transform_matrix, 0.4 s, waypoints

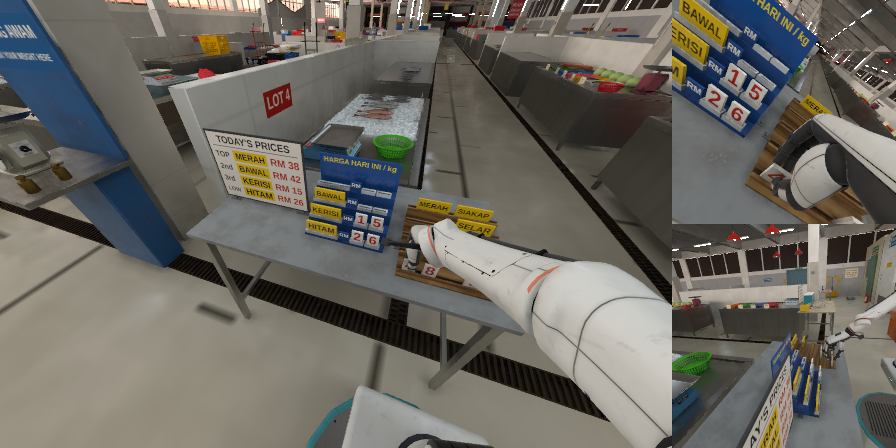R 544 113 56, 8 1 -100, 100 2 8, 16, tips 21 47 176, 34 84 178, 9 85 178, -14 57 93, -30 55 84. Base. Head 20 42. Camera 20 185 637, 70 26 -67, 34 -94 0
matrix: -0.019 0.997 0.076 0.544 1.000 0.019 0.005 0.113 0.004 0.076 -0.997 0.056; gripper: 0.016; thumb: 0.021 0.047 0.176; index: 0.034 0.084 0.178; middle: 0.009 0.085 0.178; ring: -0.014 0.057 0.093; little: -0.030 0.055 0.084
base: 0.000 0.000 0.000
head: 0.350 0.727

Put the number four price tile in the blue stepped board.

matrix: -0.018 0.997 0.079 0.544 1.000 0.018 0.006 0.113 0.004 0.080 -0.997 0.051; gripper: 0.004; thumb: 0.022 0.052 0.176; index: 0.034 0.076 0.178; middle: 0.009 0.077 0.178; little: -0.030 0.056 0.084
head: 0.347 0.727
